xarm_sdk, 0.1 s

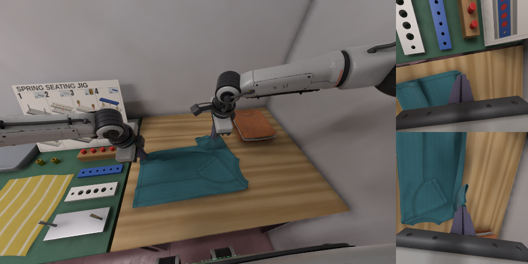R 517 -123 872, 26 0 -97, 97 0 26, 2. L 495 184 808, 28 0 -96, 96 0 28, 3. Base. Head -7 46. Camera 150 -10 1282, 69 -8 -72, -12 -99 0
right.set_servo_cartesian([516.5, -122.7, 871.9, 165.0, -0.2, 89.8])
right.set_gripper_position(12)
left.set_servo_cartesian([494.7, 183.8, 808.3, 163.9, -0.2, 89.8])
left.set_gripper_position(18)
base.move(0.0, 0.0, 0.0)
head.move(-6.9, 45.8)

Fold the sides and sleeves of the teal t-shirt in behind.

right.set_servo_cartesian([490.3, -123.4, 873.2, 161.5, -0.1, 89.8])
right.set_gripper_position(6)
left.set_servo_cartesian([486.5, 183.6, 808.3, 158.9, -0.1, 89.8])
left.set_gripper_position(12)
base.move(-0.2, 0.0, 0.0)
